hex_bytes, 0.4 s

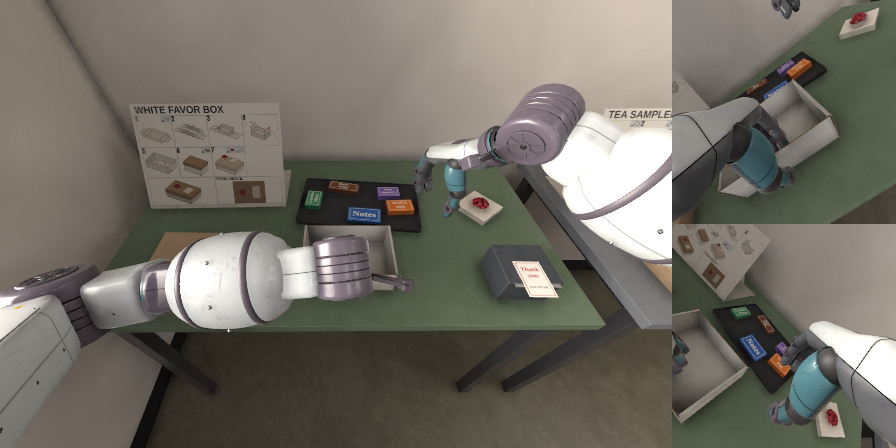R 219 409 463, 0 100 0, -35 0 93, 68, tips 21 14 153, 30 102 154, 6 102 154. L 38 555 344, 0 100 1, -8 1 -100, 31, tips 21 -33 153, 30 -84 154, 6 -84 155. Base. Head 0 47. Camera 1383, 0 73 68, 100 0 0

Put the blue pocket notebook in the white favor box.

8AB98C8DF8047FE5623478017538018018B28017FF8AC8007A37EB56880480281DBDD800800800800800800800800800800800800800800
